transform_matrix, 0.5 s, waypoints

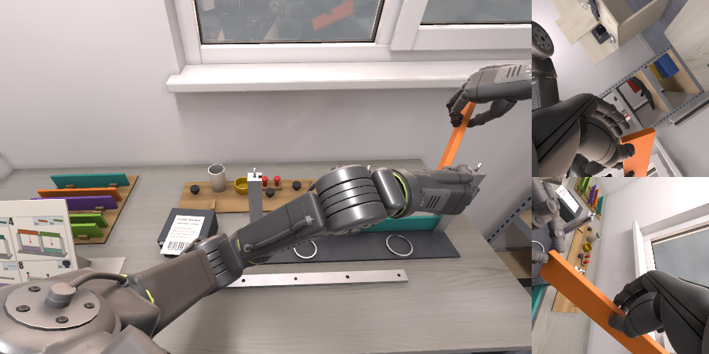R 639 -35 383, 45 5 -89, 1 100 6, 4, tips 13 32 104, 20 48 105, 5 48 105, -8 34 48, -18 34 44. L 529 -29 332, 99 -3 -17, 3 100 0, 17, tips 12 -24 104, 21 -54 105, 5 -54 105, -9 -34 51, -18 -33 46. Base. Head 32 41. Camera 126 44 604, 63 40 -66, 53 -85 0
right matrix: -0.892 0.006 0.452 0.639 0.032 0.998 0.052 -0.035 -0.451 0.061 -0.891 0.383; gripper: 0.004; thumb: 0.013 0.032 0.104; index: 0.020 0.048 0.105; middle: 0.005 0.048 0.105; ring: -0.008 0.034 0.048; little: -0.018 0.034 0.044
left matrix: -0.169 0.031 0.985 0.529 0.010 1.000 -0.030 -0.029 -0.986 0.005 -0.169 0.332; gripper: 0.017; thumb: 0.012 -0.024 0.104; index: 0.021 -0.054 0.105; middle: 0.005 -0.054 0.105; ring: -0.009 -0.034 0.051; little: -0.018 -0.033 0.046
base: 0.000 0.000 0.000
head: 0.560 0.723

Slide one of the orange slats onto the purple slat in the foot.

right matrix: -0.892 0.006 0.452 0.639 0.033 0.998 0.052 -0.035 -0.451 0.061 -0.890 0.383; gripper: 0.000; thumb: 0.014 0.048 0.098; index: 0.018 0.039 0.102; middle: 0.004 0.040 0.101; ring: -0.008 0.035 0.047
left matrix: -0.100 -0.035 0.994 0.542 0.004 0.999 0.036 0.055 -0.995 0.008 -0.100 0.335; gripper: 0.018; thumb: 0.012 -0.025 0.104; index: 0.020 -0.054 0.105; ring: -0.009 -0.034 0.054; little: -0.018 -0.034 0.049
